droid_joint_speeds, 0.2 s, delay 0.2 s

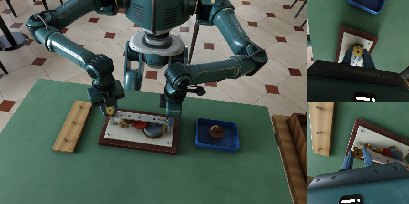R joints 87 29 -88 90 -93 91 -152, 494 -111 970, 0 0 -100, -54 84 0, 29. L joints 77 28 -74 90 -101 100 154, 495 112 971, 0 -1 -100, 100 8 0, 30. Torso joints 414. Base. Camera 924 87 1586, -62 -6 -78, -13 99 3

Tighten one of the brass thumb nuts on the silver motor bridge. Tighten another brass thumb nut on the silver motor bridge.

[0.01, 0.02, -0.07, 0.04, -0.02, -0.08, 1.11, 1.00, 0.02, 0.00, -0.08, -0.04, 0.03, -0.06, -1.10, 1.00, 0.015, 0.000, 0.000, 0.00]
